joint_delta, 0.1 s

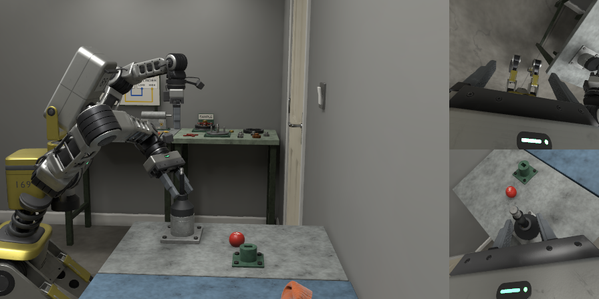R joints 140 43 -119 129 -96 98 120, 406 -248 936, 49 -49 -72, -70 -71 0, 48. L joints 151 15 -123 73 -32 100 -134, 402 89 1088, 0 0 -100, 0 -100 0, 110. Torso joints 224. Base. Camera 360 -1568 1294, 12 98 -18, 99 -12 1

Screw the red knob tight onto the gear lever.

R516531524456541497402507 L499498500499500500500500 B500500500
